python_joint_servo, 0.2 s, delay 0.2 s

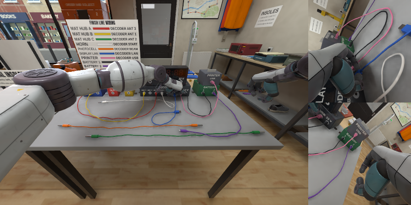R joints 148 83 -98 118 63 -73 32, 698 -500 145, 10 -26 -96, 100 0 10, 5, tips 24 40 133, 26 77 136, 9 54 93. L joints 129 19 -96 75 99 -36 -46, 930 -147 32, 49 -8 -87, 0 100 -9, 1, tips 24 -44 132, 27 -75 135, 9 -56 78. Torso joints 279. Base. Head 0 33. Camera 267 0 398, 84 0 -55, 0 -100 0
right.servo_j([2.587, 1.453, -1.718, 2.052, 1.100, -1.268, 0.567])
right.gripper.move(0.005)
right.move_thumb(0.024, 0.040, 0.133)
right.move_index(0.026, 0.077, 0.136)
right.move_middle(0.009, 0.054, 0.093)
left.servo_j([2.248, 0.326, -1.669, 1.302, 1.726, -0.631, -0.802])
left.gripper.move(0.001)
left.move_thumb(0.024, -0.044, 0.132)
left.move_index(0.027, -0.075, 0.135)
left.move_middle(0.009, -0.056, 0.078)
torso.move(0.279)
base.move(0.000, 0.000, 0.000)
head.move(0.000, 0.577)

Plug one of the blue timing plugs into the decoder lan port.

right.move_middle(0.009, 0.054, 0.092)
left.servo_j([2.238, 0.313, -1.653, 1.268, 1.747, -0.649, -0.835])
left.gripper.move(0.000)
left.move_thumb(0.026, -0.057, 0.126)
left.move_index(0.030, -0.061, 0.128)
